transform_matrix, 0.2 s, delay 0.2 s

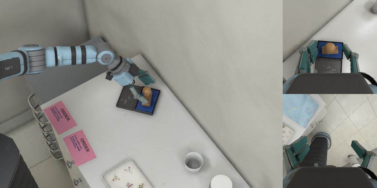R 553 -211 276, 0 0 -100, 0 -100 0, 120. L 446 547 76, 61 0 -80, 1 -100 0, 75. Camera 667 -377 1499, -14 53 -84, 98 21 -3
right matrix: 1.000 0.000 -0.001 0.553 0.000 -1.000 -0.001 -0.211 -0.001 0.001 -1.000 0.276; gripper: 0.120
left matrix: 0.795 0.011 0.606 0.446 0.012 -1.000 0.003 0.547 0.606 0.004 -0.796 0.076; gripper: 0.075

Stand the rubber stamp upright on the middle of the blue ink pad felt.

right matrix: 1.000 0.000 -0.001 0.553 0.000 -1.000 0.000 -0.212 -0.001 0.000 -1.000 0.276
left matrix: 0.795 0.011 0.606 0.439 0.011 -1.000 0.004 0.547 0.606 0.003 -0.795 0.087
